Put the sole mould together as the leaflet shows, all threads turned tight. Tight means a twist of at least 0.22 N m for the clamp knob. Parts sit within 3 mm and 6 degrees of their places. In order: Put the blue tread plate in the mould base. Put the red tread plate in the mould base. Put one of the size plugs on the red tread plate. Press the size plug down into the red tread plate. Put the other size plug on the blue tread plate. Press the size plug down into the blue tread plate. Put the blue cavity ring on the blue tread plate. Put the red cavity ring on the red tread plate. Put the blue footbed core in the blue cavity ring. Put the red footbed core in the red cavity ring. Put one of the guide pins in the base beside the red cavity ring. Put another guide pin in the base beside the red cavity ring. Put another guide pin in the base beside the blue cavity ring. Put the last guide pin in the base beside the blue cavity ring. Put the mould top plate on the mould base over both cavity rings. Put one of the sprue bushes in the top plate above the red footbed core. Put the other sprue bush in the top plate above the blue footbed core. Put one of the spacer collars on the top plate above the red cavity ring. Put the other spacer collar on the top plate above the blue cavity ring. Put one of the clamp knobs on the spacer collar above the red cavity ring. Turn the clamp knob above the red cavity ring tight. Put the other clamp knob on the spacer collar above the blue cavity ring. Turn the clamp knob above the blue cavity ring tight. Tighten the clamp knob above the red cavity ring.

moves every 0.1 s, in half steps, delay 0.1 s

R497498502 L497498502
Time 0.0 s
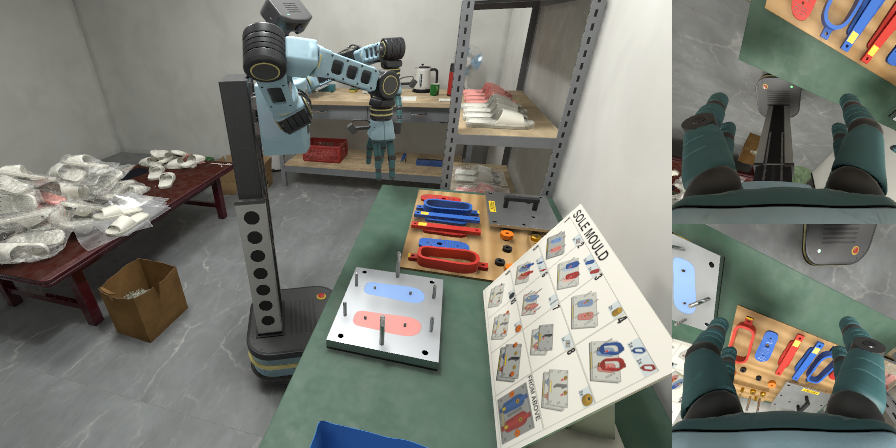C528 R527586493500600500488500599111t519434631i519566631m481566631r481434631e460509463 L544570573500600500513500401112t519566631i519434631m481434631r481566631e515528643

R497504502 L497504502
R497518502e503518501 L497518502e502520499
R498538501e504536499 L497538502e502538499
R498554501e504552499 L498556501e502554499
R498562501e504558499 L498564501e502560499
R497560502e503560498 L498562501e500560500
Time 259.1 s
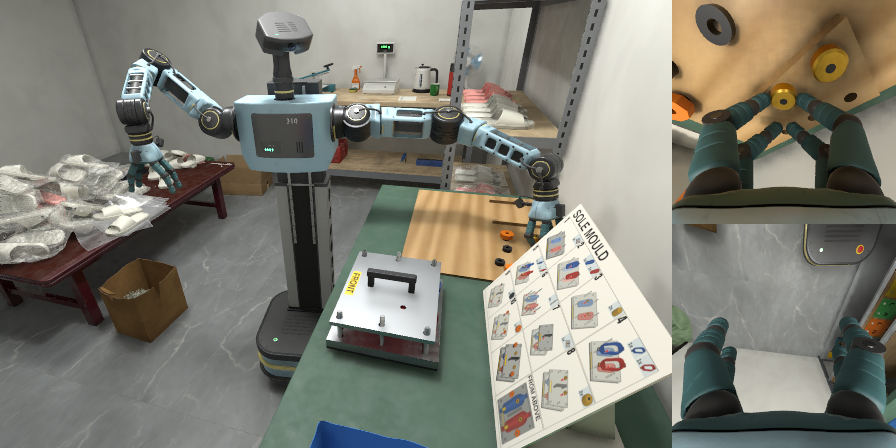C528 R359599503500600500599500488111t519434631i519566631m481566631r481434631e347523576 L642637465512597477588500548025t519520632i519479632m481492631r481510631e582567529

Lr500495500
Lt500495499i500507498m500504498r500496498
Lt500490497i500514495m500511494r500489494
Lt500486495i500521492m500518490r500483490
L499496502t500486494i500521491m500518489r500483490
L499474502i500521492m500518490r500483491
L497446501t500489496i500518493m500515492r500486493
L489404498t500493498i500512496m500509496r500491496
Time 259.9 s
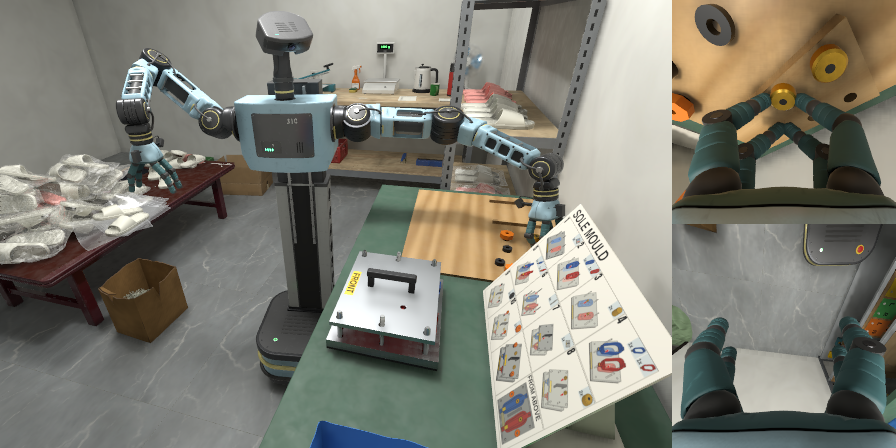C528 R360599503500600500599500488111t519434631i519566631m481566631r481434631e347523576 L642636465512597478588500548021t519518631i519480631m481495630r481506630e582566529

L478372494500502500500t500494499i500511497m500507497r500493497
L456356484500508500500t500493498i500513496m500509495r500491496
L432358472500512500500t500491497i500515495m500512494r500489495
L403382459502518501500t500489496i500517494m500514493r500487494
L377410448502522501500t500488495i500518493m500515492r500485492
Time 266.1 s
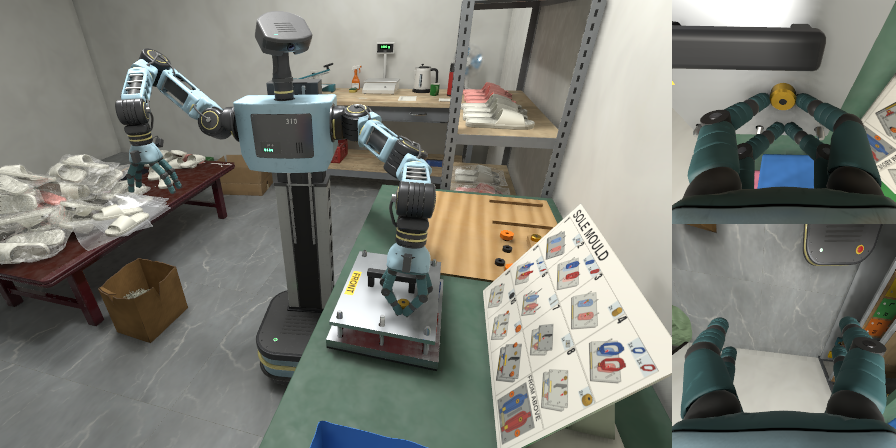C528 R359600503500600500599500488111t519434631i519566631m481566631r481434631e347523576 L530624393492597477596502472026t519520631i519478631m481493631r481509631e543577481

L519414523499508497500t500507500i500493499r500516500
L538396545501518494500t500502500i500499499m500486500
L569412575502530492500i500503500m500493500r500507500
L592444602505542489500
L611474620505550489500
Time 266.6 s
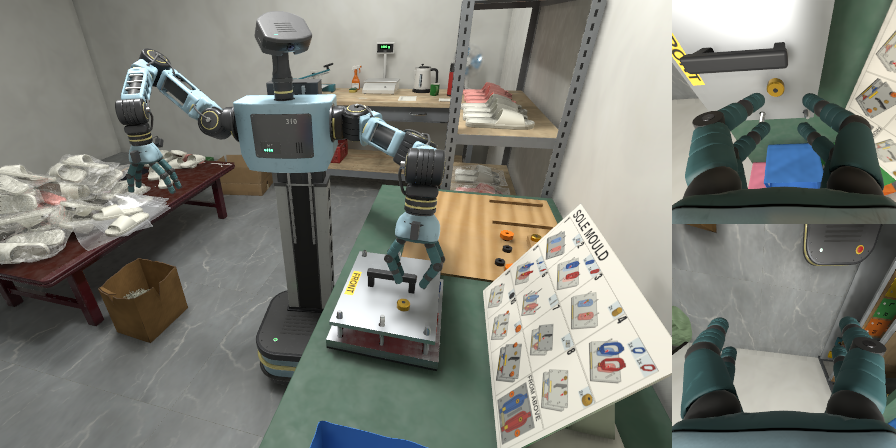C528 R359600503500600500599500488111t519434631i519566631m481566631r481434631e347523576 L534610398492597478594499465038t519527631i519472631m481476631r481524631e550573484

L618492629506554487500
L621496628506556487500
L622498629507556488500
L624498626507556488500
L625498624507556488500
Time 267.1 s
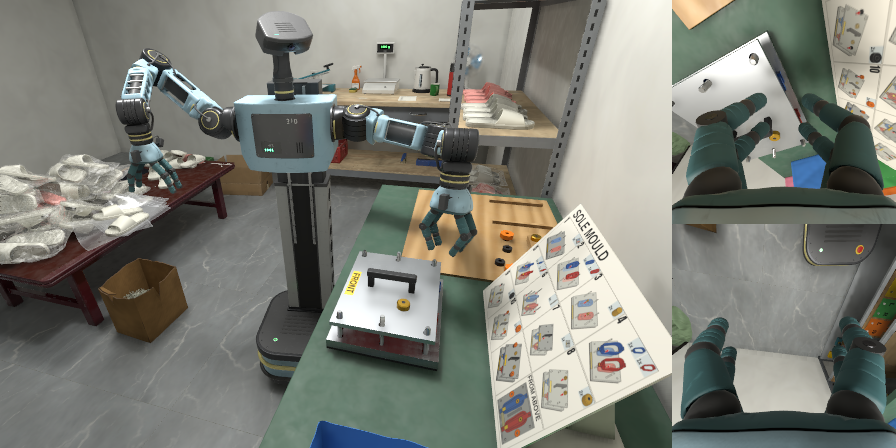C528 R359599503500600500599500488111t519434631i519566631m481566631r481434631e347523576 L560607424494598483573493432035t519526631i519474631m481475631r481525631e571572504

L627500621507556488500
L631500619508556491500
L634498613508556491500
L637498610508556491500
L638498604508554491500
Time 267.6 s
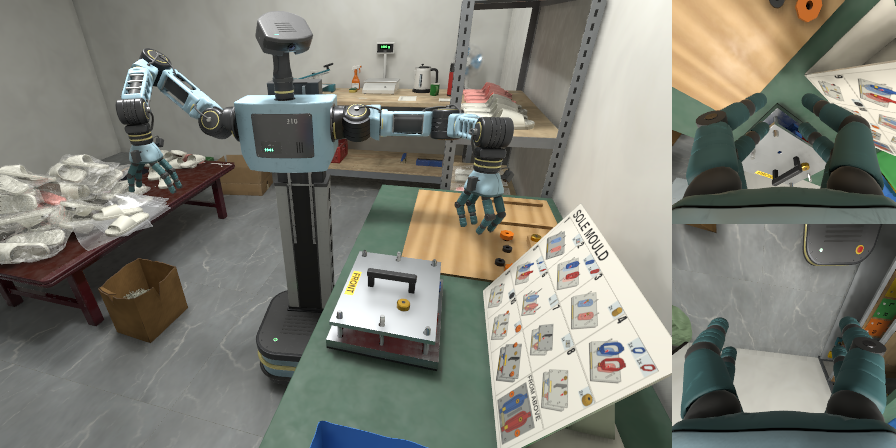C528 R359599503500600500599500488111t519434631i519566631m481566631r481434631e347523576 L585607447496599489542492409035t519526631i519474631m481475631r481525631e581565526

L640498601507554493500
L642496597507554493500
L645498596507556493500
L645508592507556493500
L644522591507554493500
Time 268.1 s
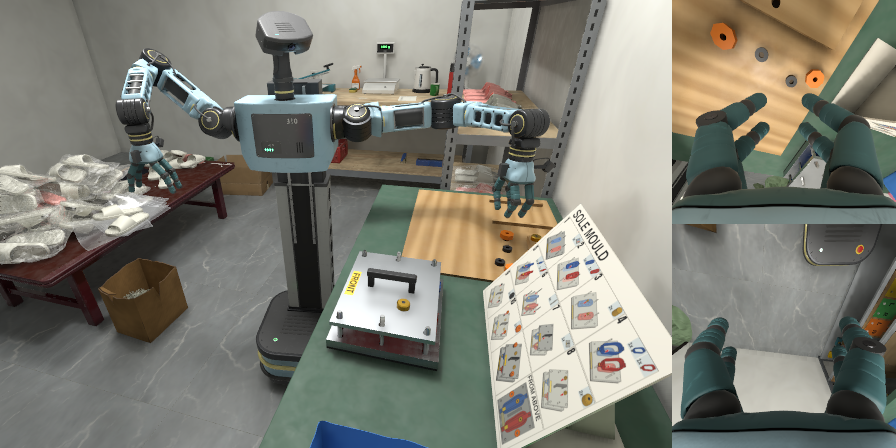C528 R359599503500600500599500488111t519434631i519566631m481566631r481434631e347523576 L614607466497600495505495400035t519526631i519474631m481475631r481525631e583559537

L631554581506550494500
L613582572506544494500
L583604551506532494500
L555610536505522496500
L530592521
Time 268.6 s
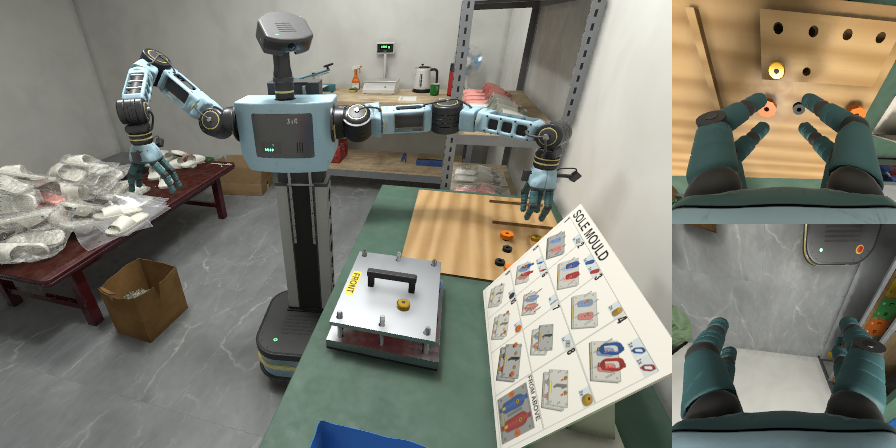C528 R360599503500600500599500488111t519434631i519566631m481566631r481434631e347523576 L637620480499600499475499403035t519526631i519474631m481475631r481525631e582561534

L513570510
L502540504
L499518502499500497500
hold
hold
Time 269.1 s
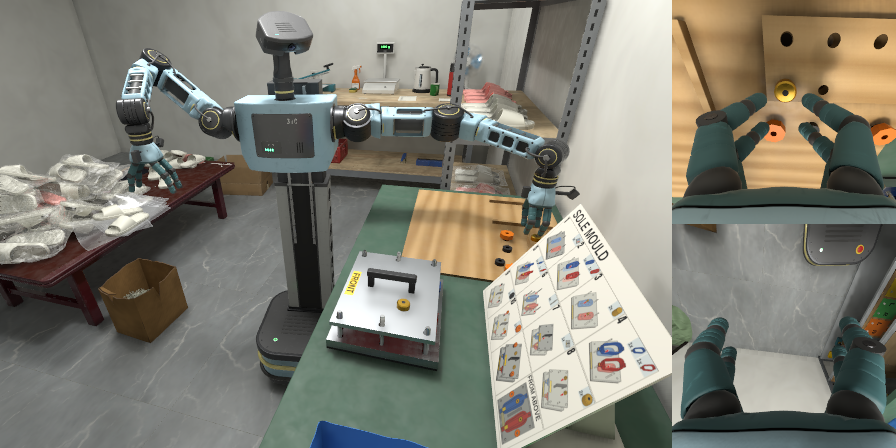C528 R360599503500600500599500488111t519434631i519566631m481566631r481434631e347523576 L640631482500600500472500404035t519526631i519474631m481475631r481525631e582565531

hold
hold
hold
L497498501
L496498500
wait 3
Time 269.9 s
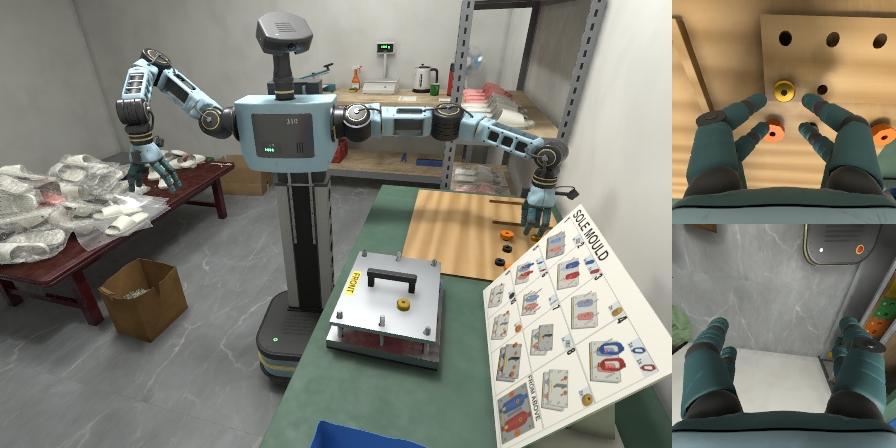C528 R360599503500600500599500488111t519434631i519566631m481566631r481434631e347523576 L639632482500600500472500404035t519526631i519474631m481475631r481525631e582565531

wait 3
L497498501500492500500
L498500499500484500500
L497504498500472500500
L496508495500464500500
L496516495500464500500
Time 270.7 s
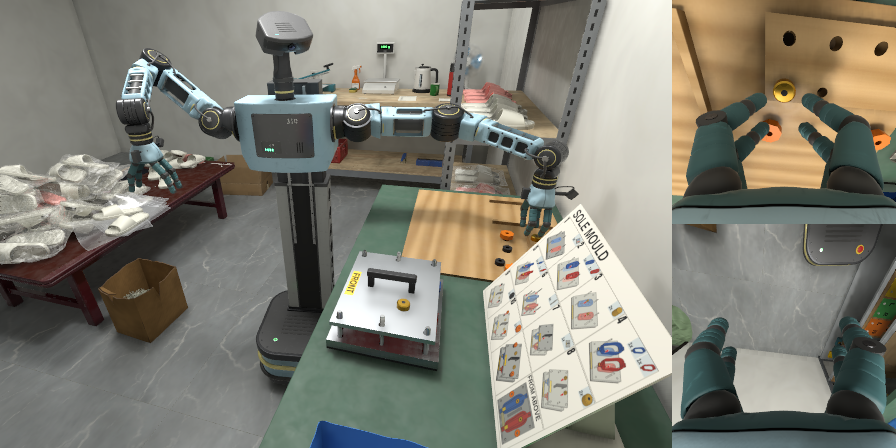C528 R360599503500600500599500488111t519434631i519566631m481566631r481434631e347523576 L639632481500600500481500402035t519526631i519474631m481475631r481525631e582565531

L498522496500470500500
L498528499500480500500
L499528502
hold
hold
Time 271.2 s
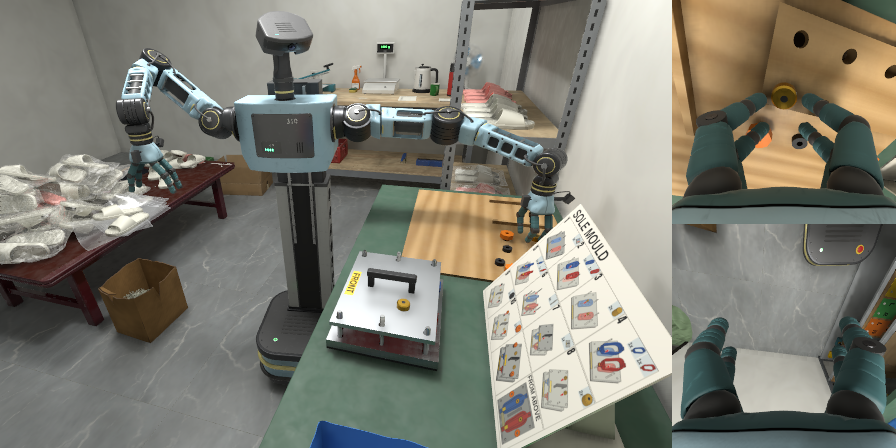C528 R360599503500600500599500488111t519434631i519566631m481566631r481434631e347523576 L639636480500600500497500400035t519526631i519474631m481475631r481525631e582567529

L499502502
hold
hold
hold
Lt500495500i500505500m500505500r500496500
hold
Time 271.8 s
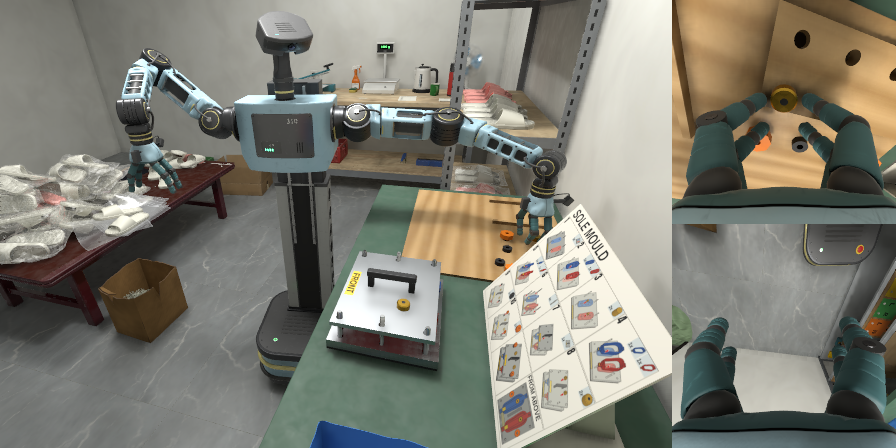C528 R360599503500600500599500488111t519434631i519566631m481566631r481434631e347523576 L639638480500600500498500400035t519526631i519474631m481475631r481525631e582567528

Li500501500
Lt500495500m500505500r500496500
Lt500495500m500504500r500496500
Li500498500m500504500r500496500
Lt500501500m500504500r500496500
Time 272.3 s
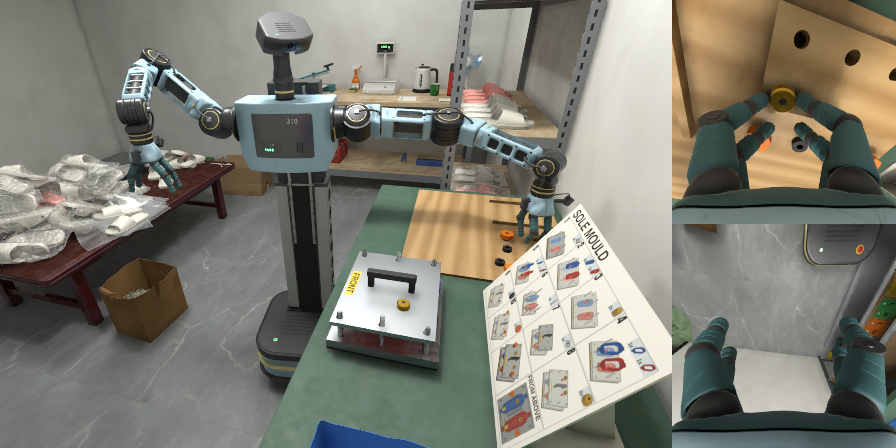C528 R360599503500600500599500488111t519434631i519566631m481566631r481434631e347523576 L639638480500600500498500400026t519519631i519476631m481482631r481519631e582567528

L498498503m500504500r500496500
Lm500504500r500496500
Lm500504500r500496500
Lm500504500r500496500
Lm500504500r500496500
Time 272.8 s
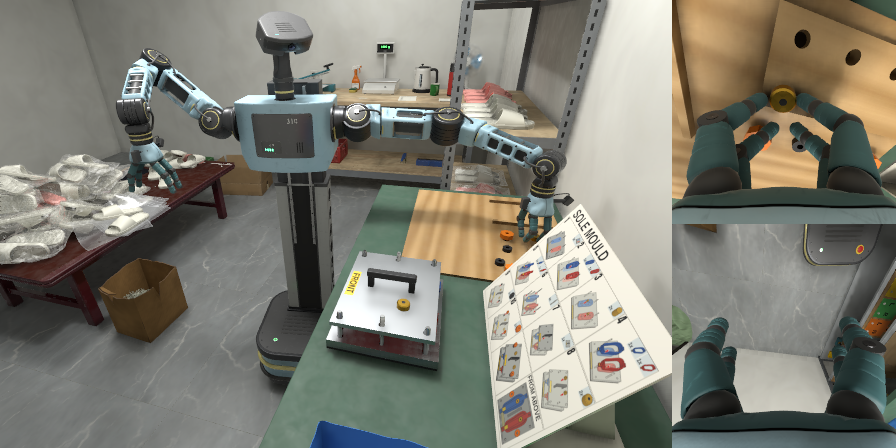C528 R360599503500600500599500488111t519434631i519566631m481566631r481434631e347523576 L639638481500600500498500400029t519520631i519475631m481487631r481515631e582567529

Lm500504500r500496500
Lm500504500r500496500
Lm500504500r500496500
Lt500497499i500505499m500503499r500498499
Lt500492498i500513497m500509496r500491496
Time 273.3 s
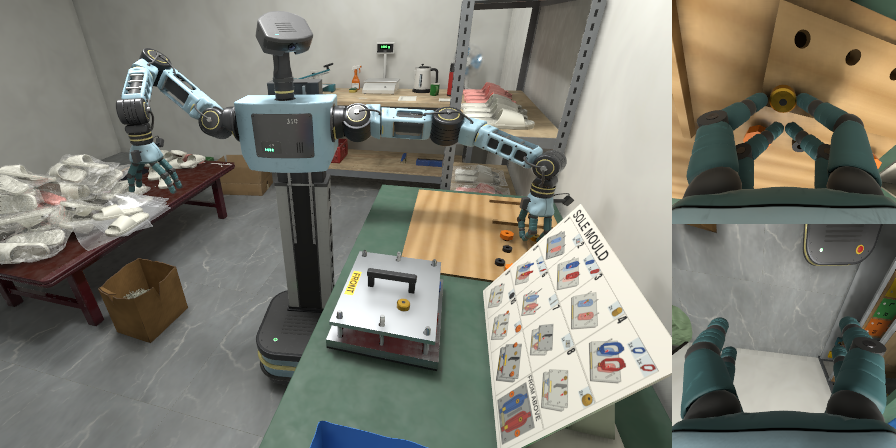C528 R360599503500600500599500488111t519434631i519566631m481566631r481434631e347523576 L639638480500600500498500400029t519520631i519475631m481493631r481509631e582567529

Lt500487495i500520493m500516491r500485492
Lt500487495i500519493m500516491r500484492
Lm500516491r500484492
L499484502t500488496m500515492
L499464502
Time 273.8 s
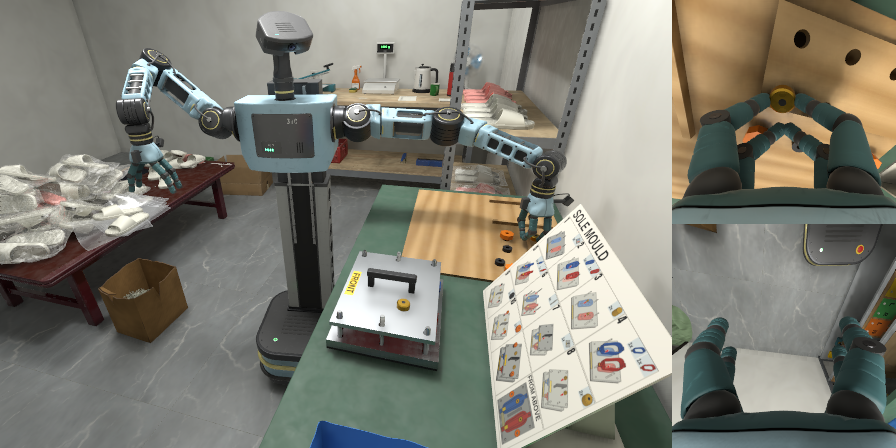C528 R360599503500600500599500488111t519434631i519566631m481566631r481434631e347523576 L639638480500600500498500400022t519517630i519479631m481495629r481506629e582567529

L492430498498502499500i500519493
L480396490498506499500
L457382474500516500500
L431390452500528500500
L405418430500540500500
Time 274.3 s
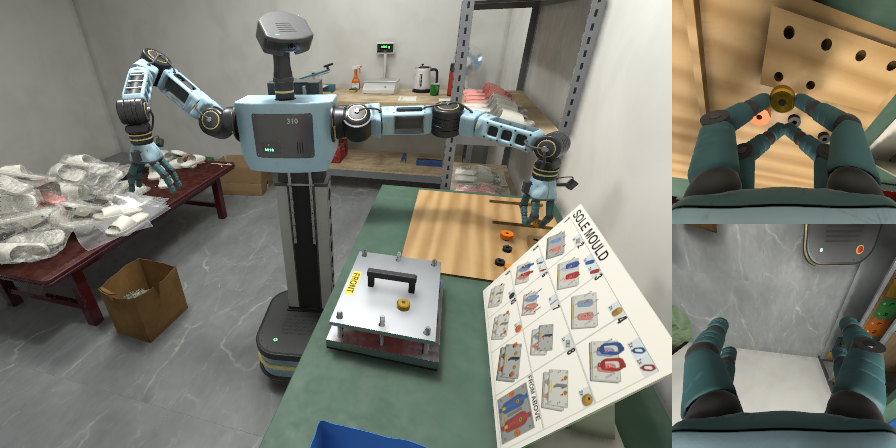C528 R360599503500600500599500488111t519434631i519566631m481566631r481434631e347523576 L636622478500600500493500400021t519517630i519479631m481495629r481506629e582563532

L384452414500546500500
L372478407500552500500
L363492406502554501500
L362496408499554502500
L357498412499554502500
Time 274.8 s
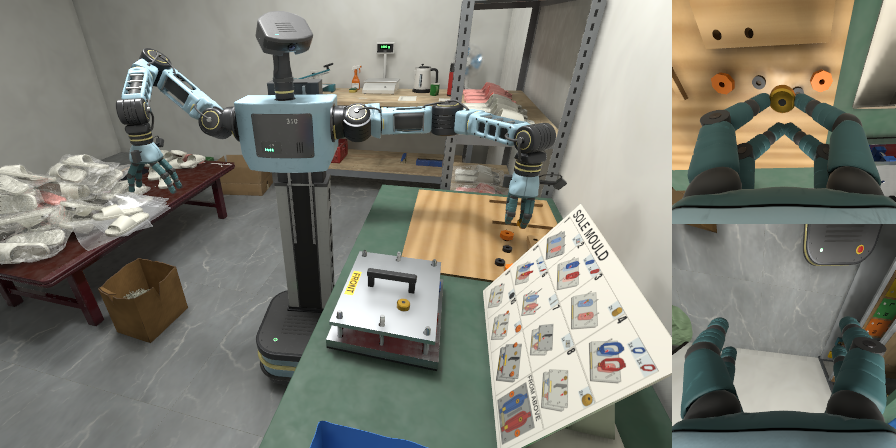C528 R360599503500600500599500488111t519434631i519566631m481566631r481434631e347523576 L613615461501600501462501408021t519517630i519479631m481495629r481506629e582562532

L357498416499554502500
L353498421499554502500e486530439
L351498425499554502500e482526435
L350498431499554502500
L347498436500554500500
